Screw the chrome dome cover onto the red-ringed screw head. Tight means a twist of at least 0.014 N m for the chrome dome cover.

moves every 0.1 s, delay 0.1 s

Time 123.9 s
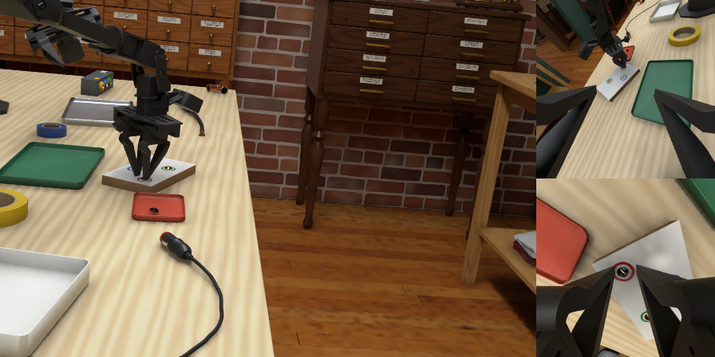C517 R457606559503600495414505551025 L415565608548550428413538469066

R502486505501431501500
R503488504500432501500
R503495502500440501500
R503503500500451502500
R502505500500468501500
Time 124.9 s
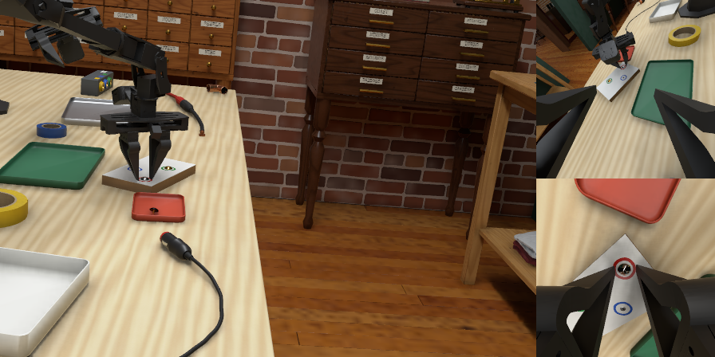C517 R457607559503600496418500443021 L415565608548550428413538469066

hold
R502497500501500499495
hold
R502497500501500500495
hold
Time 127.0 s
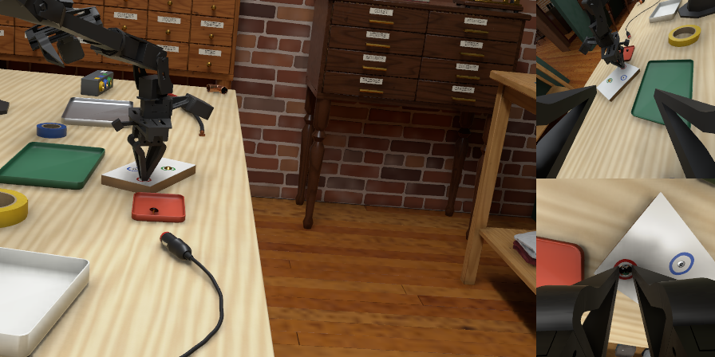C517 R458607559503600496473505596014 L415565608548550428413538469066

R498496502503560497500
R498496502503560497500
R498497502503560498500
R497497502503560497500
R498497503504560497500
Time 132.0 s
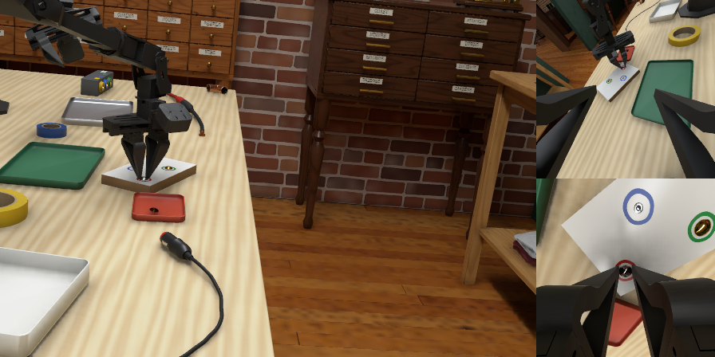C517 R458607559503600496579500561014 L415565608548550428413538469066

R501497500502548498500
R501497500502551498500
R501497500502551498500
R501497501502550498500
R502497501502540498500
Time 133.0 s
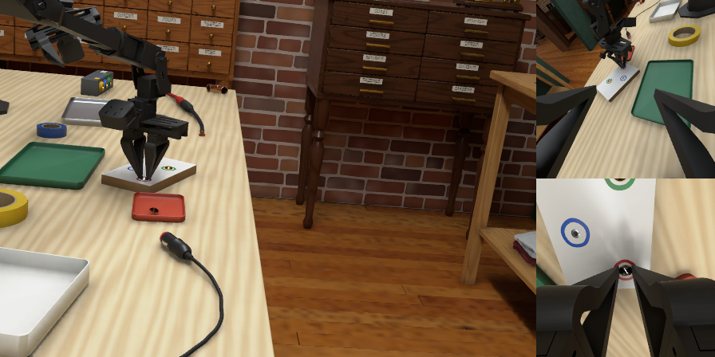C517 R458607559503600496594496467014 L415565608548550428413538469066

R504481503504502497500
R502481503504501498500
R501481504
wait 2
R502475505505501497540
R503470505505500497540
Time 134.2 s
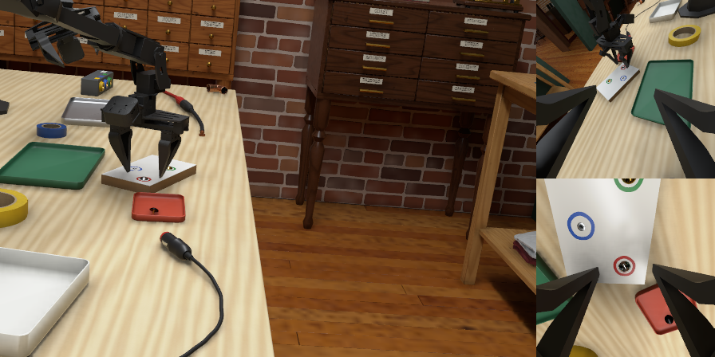C517 R457604558504600498599495488066 L415565608548550428413538469066

R491474502507450494500
R490476503507449493500
R490478503507449492500
R490478503507449491500
R490478502506449491500
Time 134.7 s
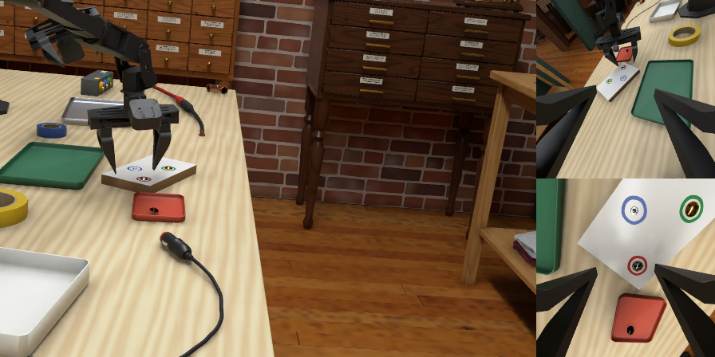C517 R453604557508599506582490556066 L415565608548550428413538469066

R490479502506449490500
R490480502505449489500
R490480501505450488500
R490480501505450487500
R491480501504450486500
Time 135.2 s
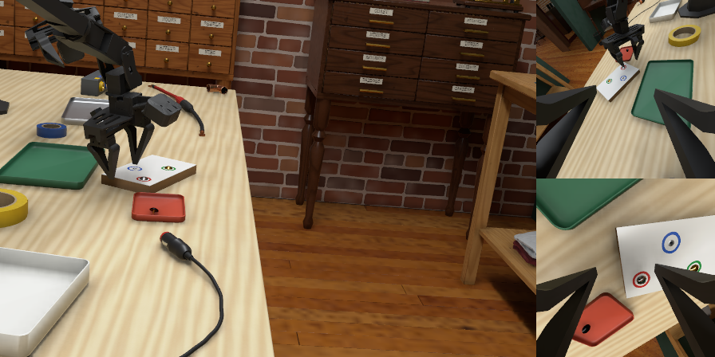C517 R449604556511598513531484594066 L415565608548550428413538469066

R491480501504449485500
R491481501503449485500
R491483501503450484500
R492485502502451483500
R493487503502451482500
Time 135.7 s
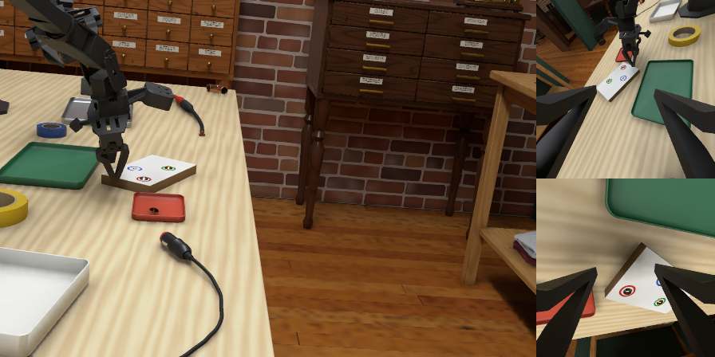C517 R445604555515596523453487587066 L415565608548550428413538469066

R495489504502453482500
R497491505502458483500
R499499505501471489500
R499506504500484494500
R500508503
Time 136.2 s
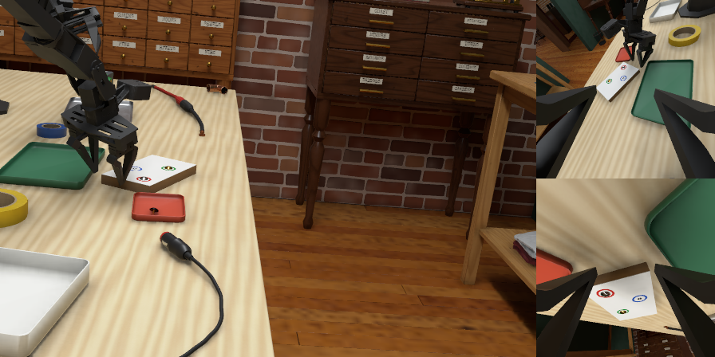C517 R444607555518594529415500553066 L415565608548550428413538469066

R501510502
R501507501
R502503502
R507499505
R514496510
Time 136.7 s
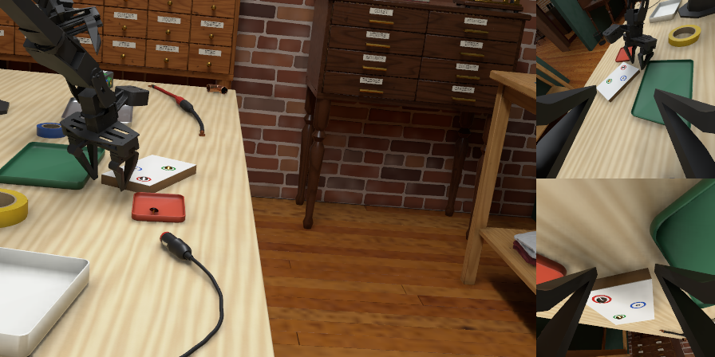C517 R444610555517594529414501550066 L415565608548550428413538469066

R523494518502501499500
R528493525
R532493528
R534493530
R535492530
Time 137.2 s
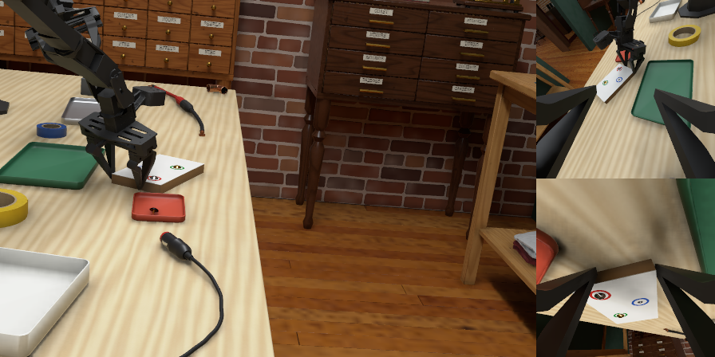C517 R453610563518594529414501551066 L415565608548550428413538469066

R536492530
R538492530
R539493529
R536493526
R531493522
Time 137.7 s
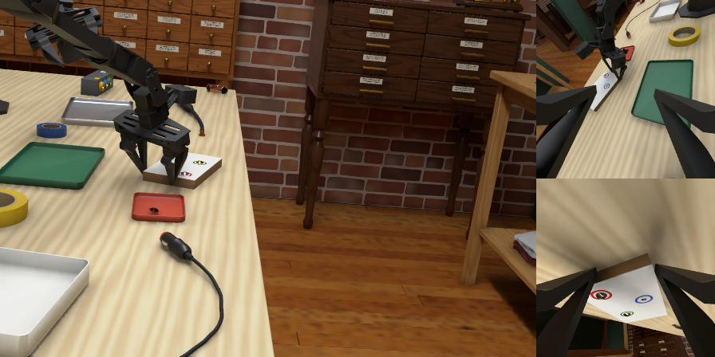C517 R464610572518594529414501551066 L415565608548550428413538469066

R523493517
R517493513
hold
R507492506
hold
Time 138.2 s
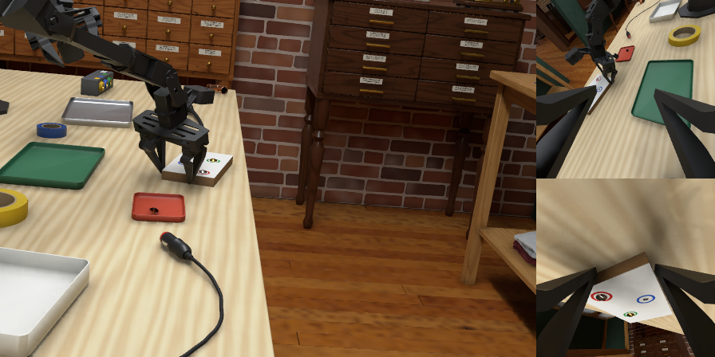C517 R471610577518594529414501551066 L415565608548550428413538469066

hold
hold
R502473501503500499500
R500455498504500498500
R494437492505503498500
R488420486507505498500
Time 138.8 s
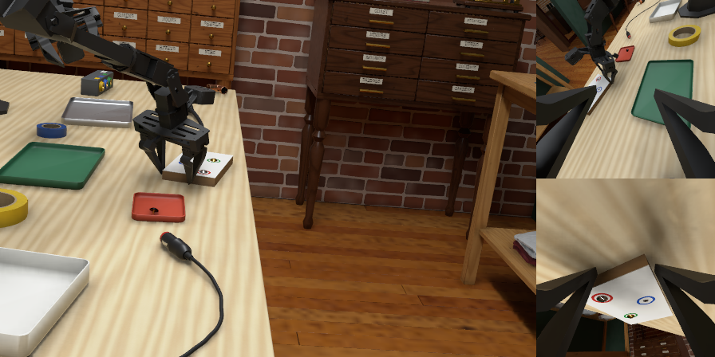C517 R470610576517595527414500551066 L415565608548550428413538469066

R482414479507508499500
R477418473506508499500
R477429470505507499500
R481440471505506499500
R486451477
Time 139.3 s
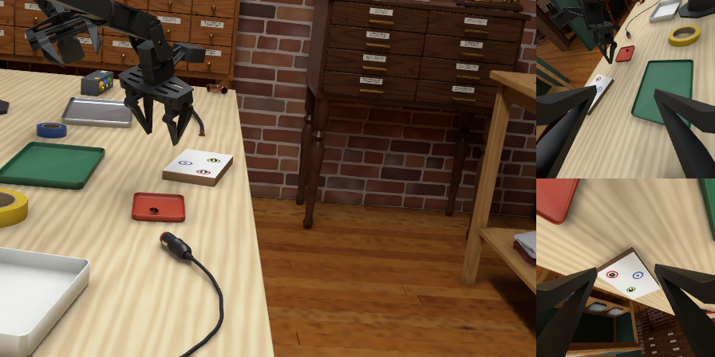C517 R462587565518594528420497560066 L415565608548550428413538469066

R491460484504503499500
R495468490
hold
R499476497
hold
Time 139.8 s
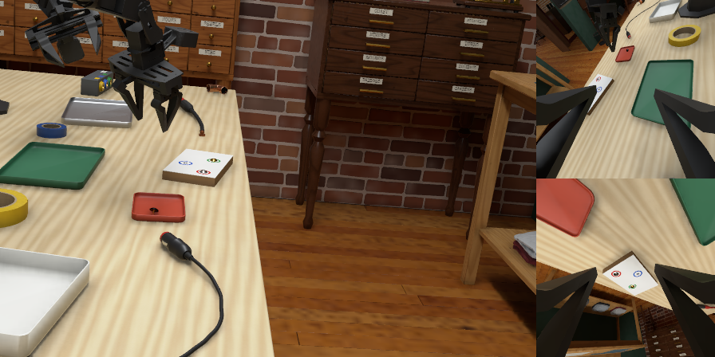C517 R460583561518594528421496562066 L415565608548550428413538469066

hold
hold
hold
hold
hold
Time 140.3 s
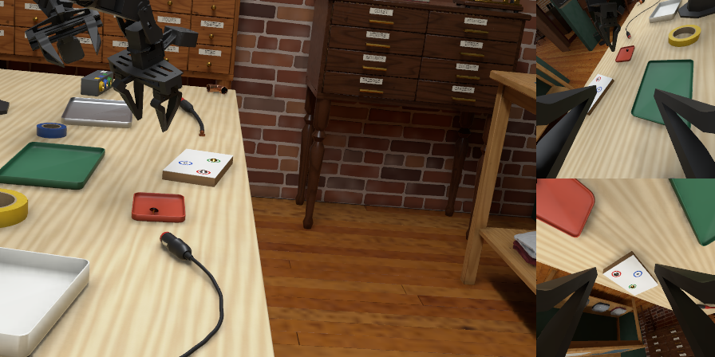C517 R460582561518594528421496562066 L415565608548550428413538469066

hold
hold
hold
hold
hold
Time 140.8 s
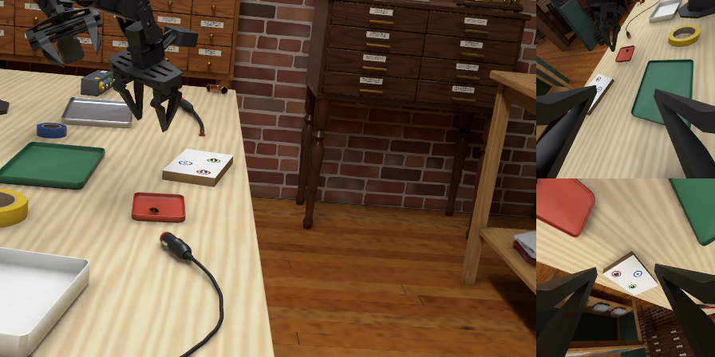C517 R460582561518594528421496562066 L415565608548550428413538469066

done
